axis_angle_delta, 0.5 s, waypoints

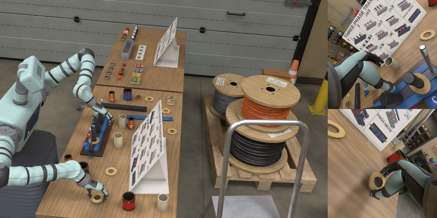R 562 -343 843, 1 0 -100, 100 1 1, 52, tips 13 5 104, 18 70 106, 4 69 105. L 501 53 966, 0 0 -100, -100 1 0, 66, tips 13 0 104, 18 -79 105, 4 -78 105. Base. Camera 866 -1360 2085, -2 82 -58, 100 7 6

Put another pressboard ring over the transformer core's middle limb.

right position: -2.0 12.3 10.6; rotation: 0.00 0.02 1.00 15.0; gripper: 3.8; thumb: 0.1 0.8 0.0; index: 0.0 -0.4 0.0; middle: 0.0 -0.3 0.0
left position: 12.8 13.2 -0.7; rotation: 0.60 0.80 -0.01 0.1; gripper: 6.6; thumb: 0.0 0.0 0.0; index: 0.0 0.0 0.0; middle: 0.0 0.0 0.0
base: 0.0 0.0 0.0
